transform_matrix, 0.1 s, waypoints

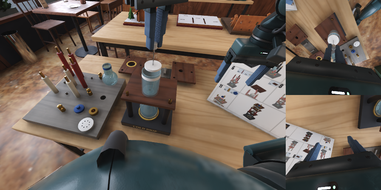R 327 -358 921, -1 1 -100, 34 94 1, 88. L 366 -92 1049, 1 0 -100, -34 94 0, 13. Base. Head -11 49. Camera 105 -15 1173, 64 -12 -76, -19 -98 0
right matrix: -0.942 0.337 -0.005 0.327 0.337 0.942 0.012 -0.358 0.009 0.009 -1.000 0.921; gripper: 0.088
left matrix: -0.942 -0.336 0.010 0.366 -0.336 0.942 0.004 -0.092 -0.011 0.000 -1.000 1.049; gripper: 0.013
base: 0.000 0.000 0.000
head: -0.190 0.858

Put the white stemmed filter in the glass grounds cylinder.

right matrix: -0.940 0.342 -0.003 0.327 0.342 0.940 0.010 -0.359 0.006 0.008 -1.000 0.921
left matrix: -0.942 -0.335 0.007 0.366 -0.335 0.942 0.003 -0.092 -0.007 0.001 -1.000 1.023; gripper: 0.019
base: 0.000 0.000 0.001
head: -0.187 0.855
